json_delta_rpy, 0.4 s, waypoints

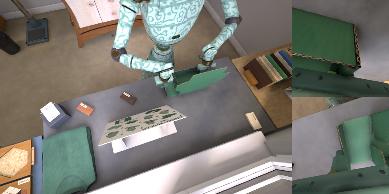R 400 -199 51, 0 0 -100, 10 99 0, 0. L 441 132 19, 48 -5 -88, 9 100 0, 9. Base. Camera 739 -452 872, -34 14 -93, 36 93 0

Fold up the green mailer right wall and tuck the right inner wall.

{"right": {"position": {"x": 0.7, "y": 7.3, "z": -39.5}, "rotation": {"roll": 0.1, "pitch": 0.0, "yaw": 0.0}}, "left": {"position": {"x": 2.0, "y": 0.1, "z": -6.5}, "rotation": {"roll": -0.3, "pitch": -1.9, "yaw": 0.1}, "grip": 0.00}}
